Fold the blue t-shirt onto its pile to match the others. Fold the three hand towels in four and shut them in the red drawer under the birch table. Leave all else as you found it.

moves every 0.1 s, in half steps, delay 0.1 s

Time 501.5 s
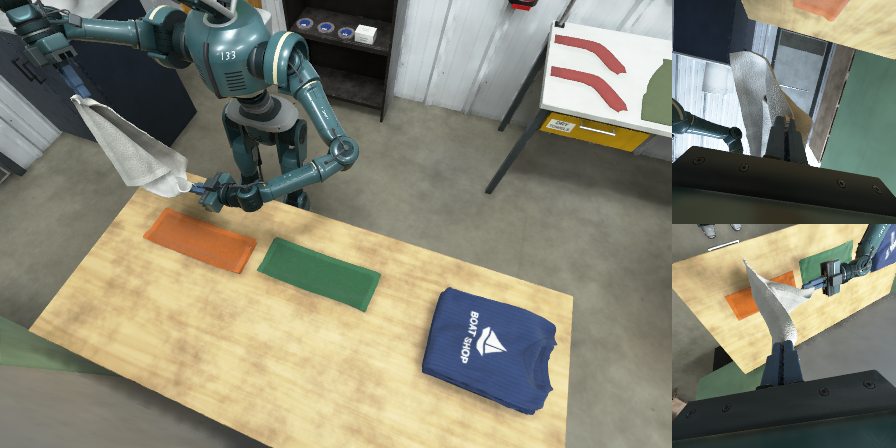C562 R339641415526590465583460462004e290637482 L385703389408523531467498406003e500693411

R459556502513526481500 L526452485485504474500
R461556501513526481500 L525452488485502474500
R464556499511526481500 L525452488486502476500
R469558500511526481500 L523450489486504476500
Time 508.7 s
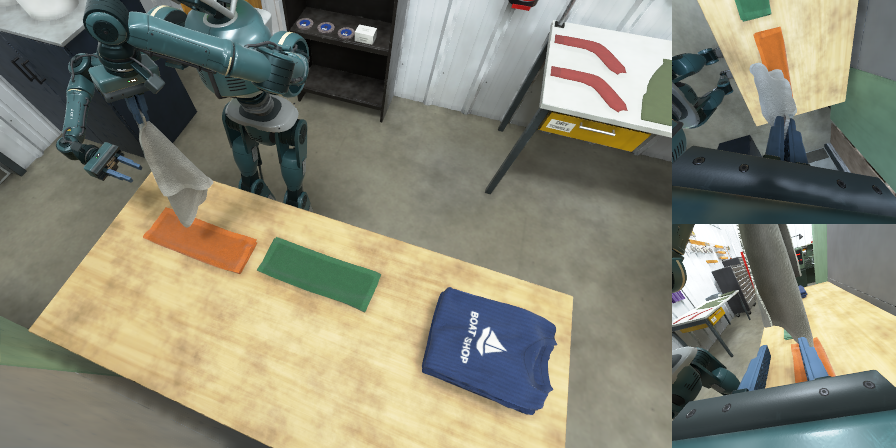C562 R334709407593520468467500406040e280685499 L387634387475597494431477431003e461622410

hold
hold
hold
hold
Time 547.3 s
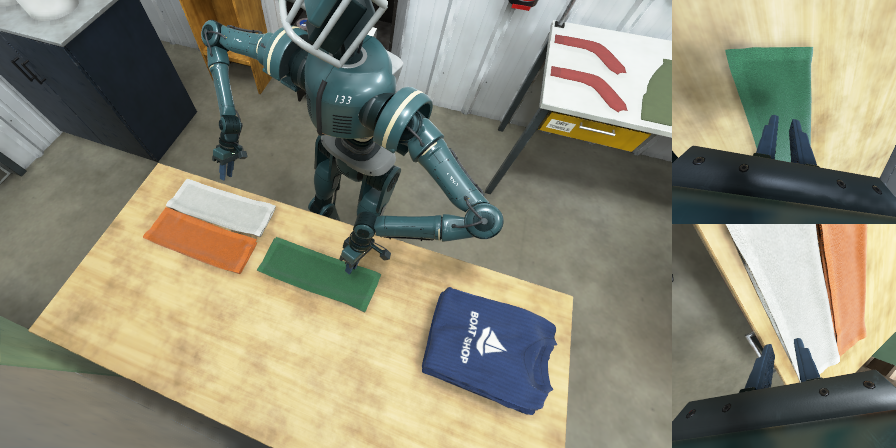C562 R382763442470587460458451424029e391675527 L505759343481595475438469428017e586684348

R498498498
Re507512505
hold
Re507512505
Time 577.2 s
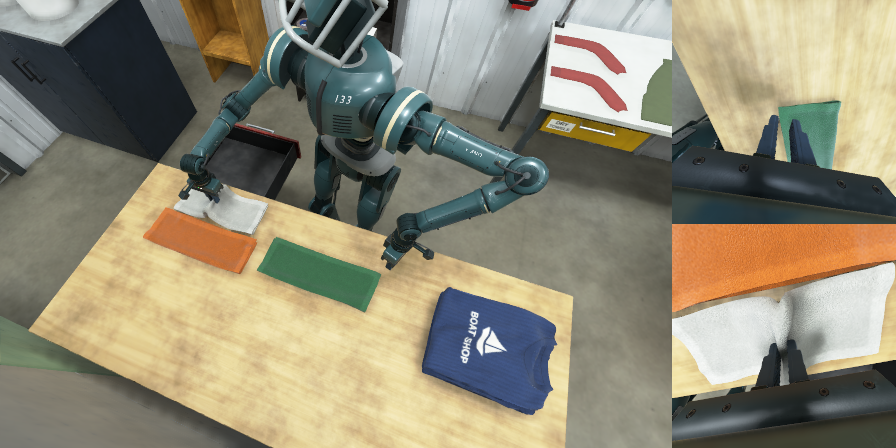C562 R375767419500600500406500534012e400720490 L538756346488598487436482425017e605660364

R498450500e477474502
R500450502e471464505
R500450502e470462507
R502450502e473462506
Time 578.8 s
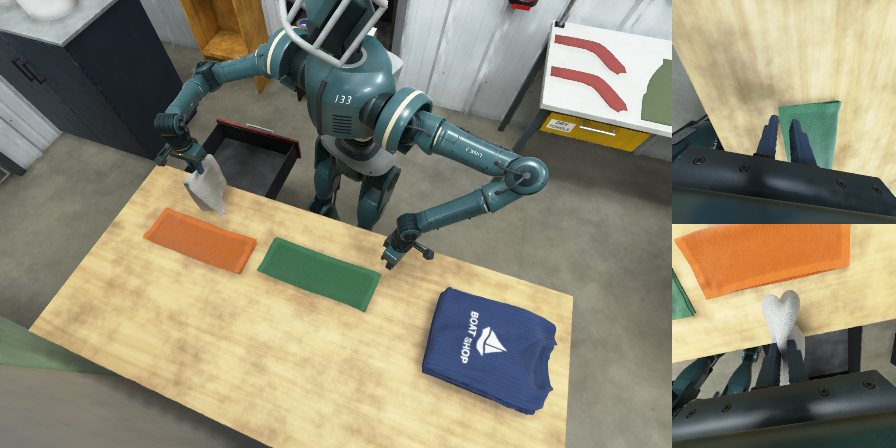C562 R375726423500600500406500534012e383690495 L537756346488598487436482425017e605660364

R497490504
hold
hold
hold
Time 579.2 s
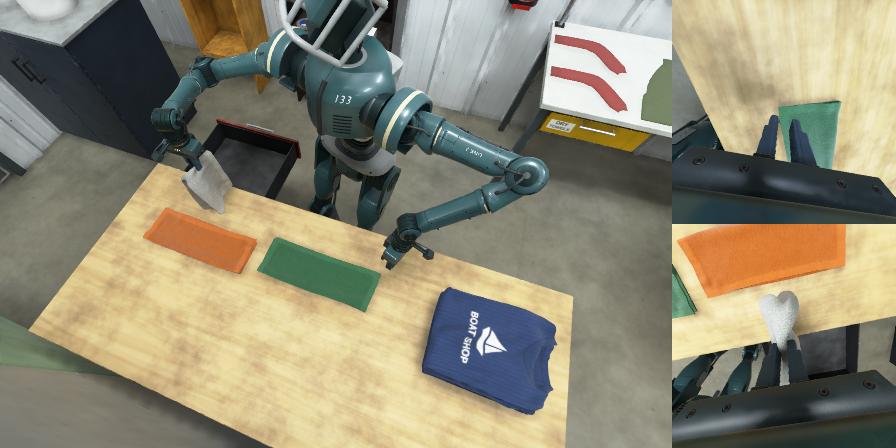C562 R374723424500600500406500534012e382687496 L538756346488598487436482425017e605660364

hold
hold
hold
hold
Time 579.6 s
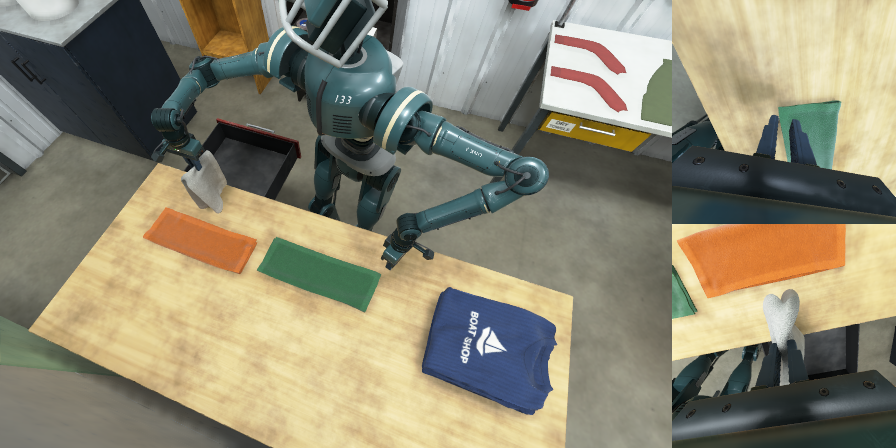C562 R374723424500600500406500534012e382687496 L538756346488598487436482425017e605660364

hold
hold
hold
hold
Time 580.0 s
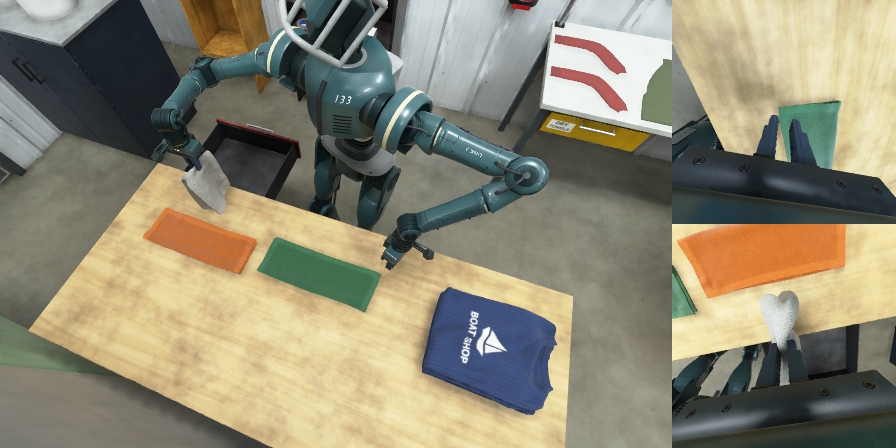C562 R374723424500600500406500534012e382687496 L538756346488598487436482425017e605660364

hold
hold
hold
hold
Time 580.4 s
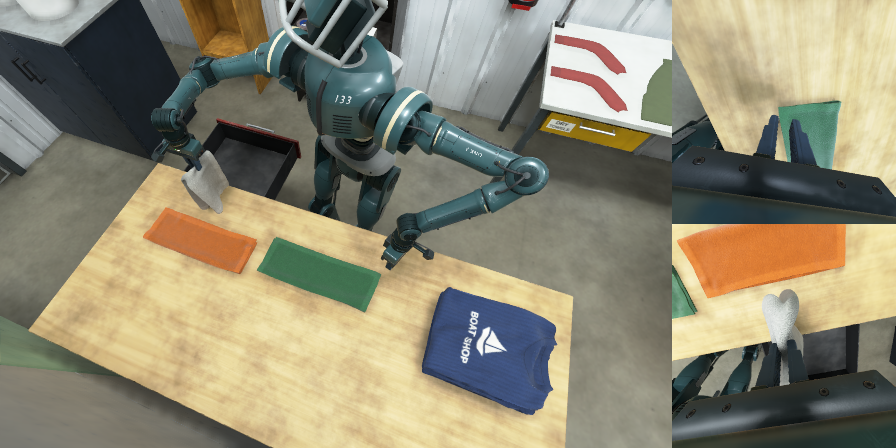C562 R374723424500600500406500534012e382687496 L538756346488598487436482425017e605660364

hold
hold
hold
hold
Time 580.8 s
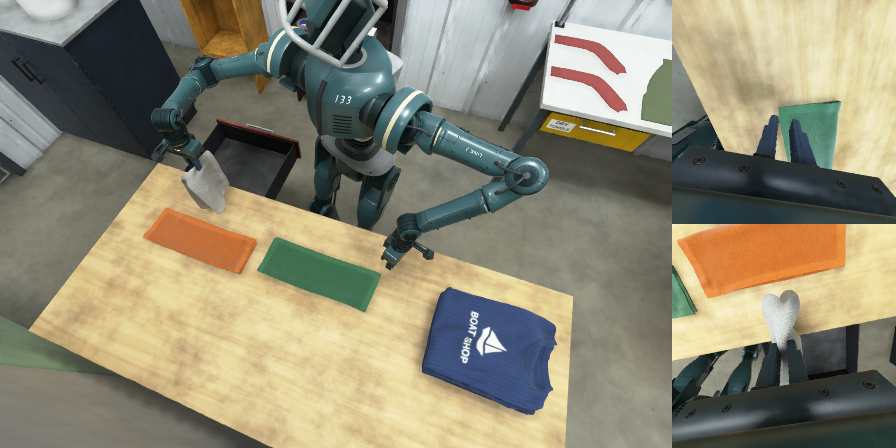C562 R374723424500600500406500534012e382687496 L538756346488598487436482425017e605660364

hold
hold
hold
hold
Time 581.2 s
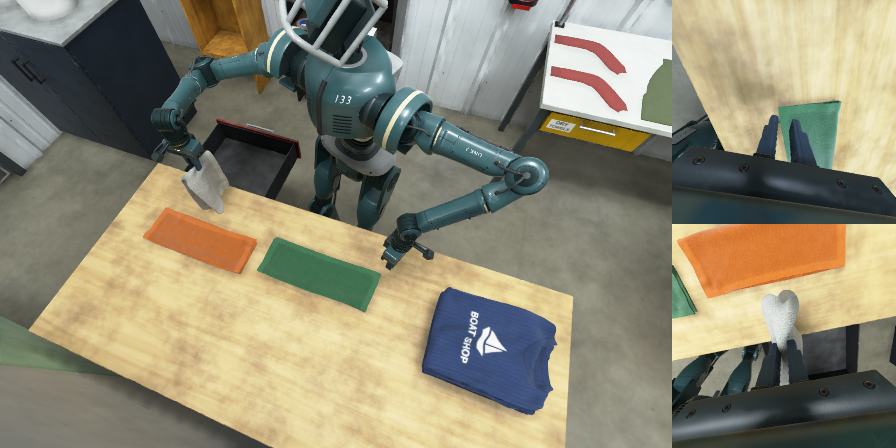C562 R374723424500600500406500534012e382687496 L538756346488598487436482425017e605660364

hold
hold
hold
hold
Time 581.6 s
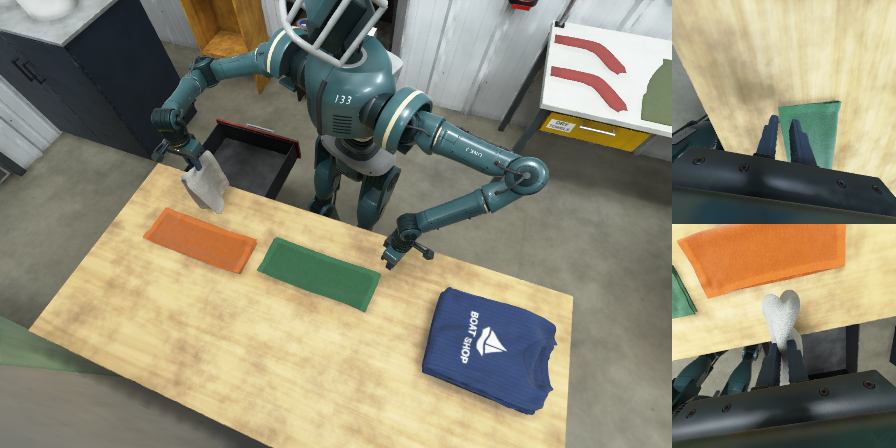C562 R374723424500600500406500534012e382687496 L538756346488598487436482425017e605660364

hold
hold
hold
hold
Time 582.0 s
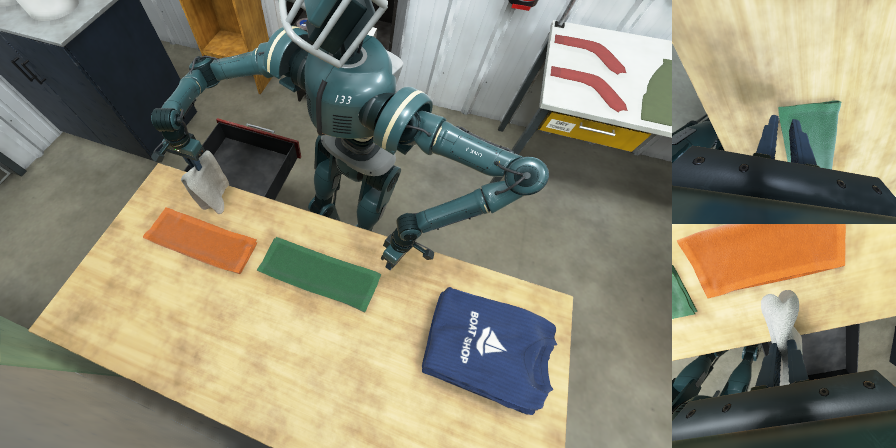C562 R374723424500600500406500534012e382687496 L538756346488598487436482425017e605660364

hold
hold
hold
hold
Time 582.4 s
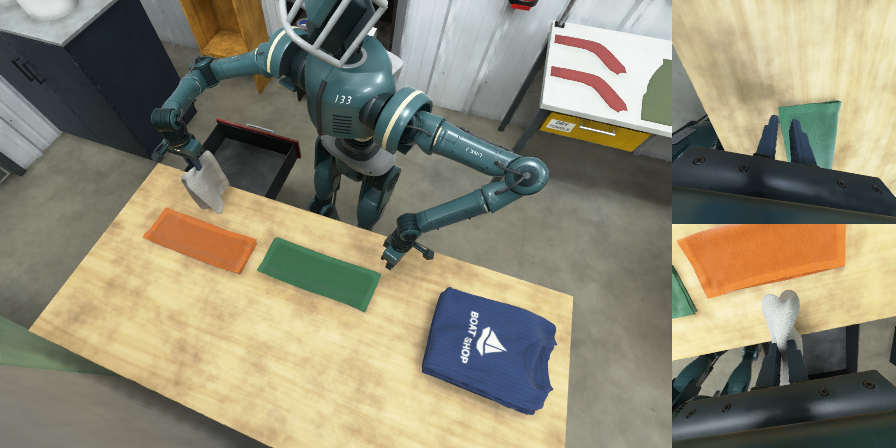C562 R374723424500600500406500534012e382687496 L538756346488598487436482425017e605660364

hold
hold
hold
R496500510
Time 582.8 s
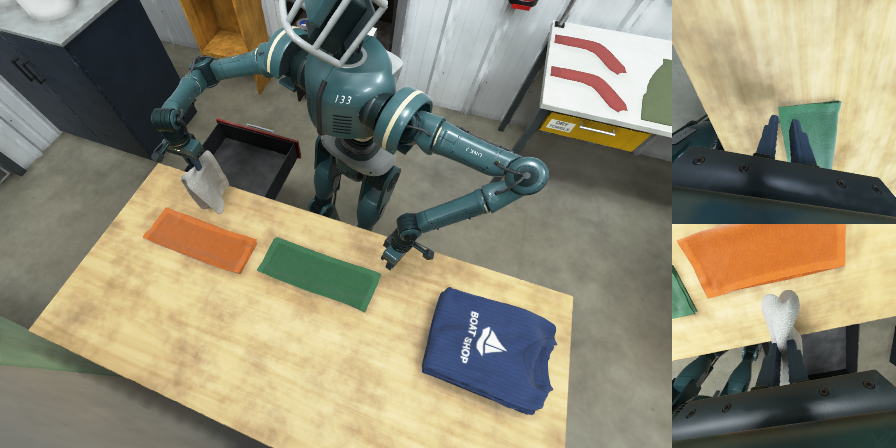C562 R374723424500600500406500534012e382687496 L538756346488598487436482425017e605660364

R493500521
R488500535
R483500544
R480500551
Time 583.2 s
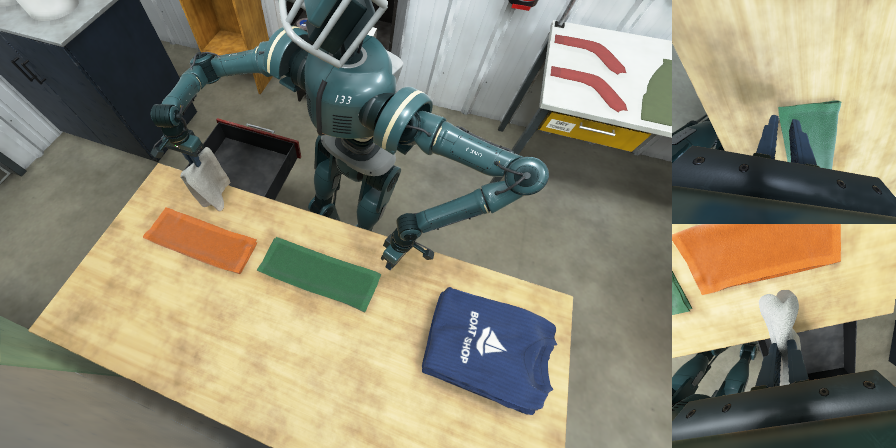C562 R372724429500600500406500534012e383686500 L537756346488598487436482425017e605660364

R475500557500502500500
R474500561
R472500560
R472500560
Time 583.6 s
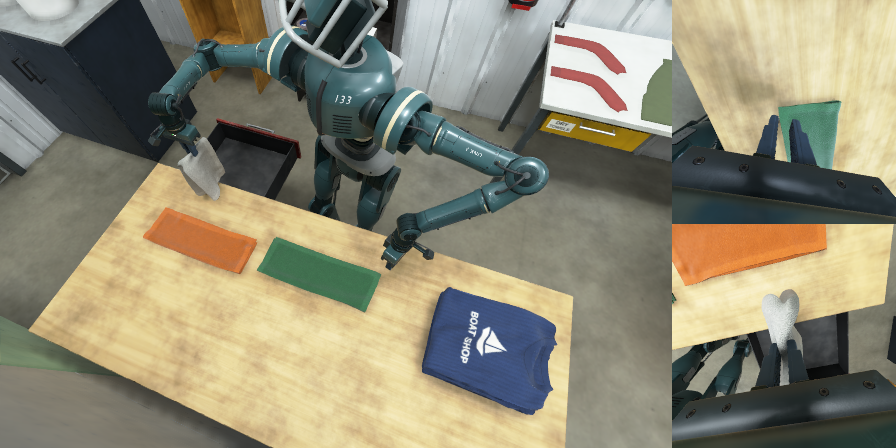C562 R367724441500600500406500535012e385682511 L537756346488598487436482425017e605660364

R470500558
R470500558
R468500558
R466502557
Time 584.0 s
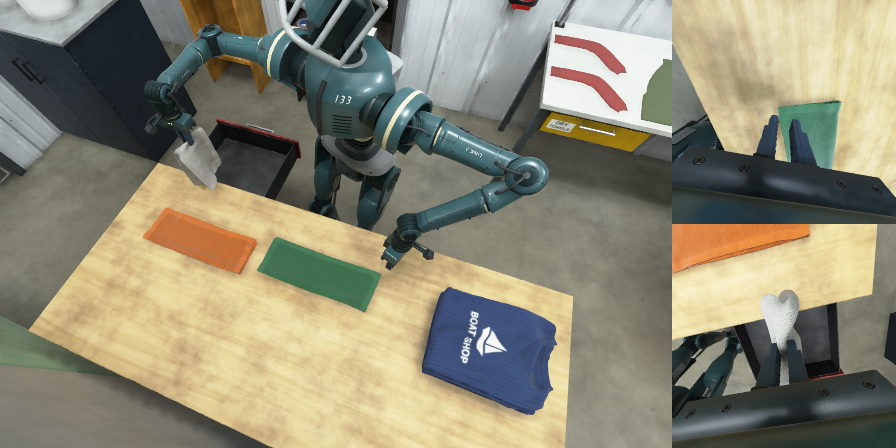C562 R361724454500600500406500535012e389676522 L538756346488598487436482425017e605660364

R467504555502502500500
R464508559
R464512561
R462516563
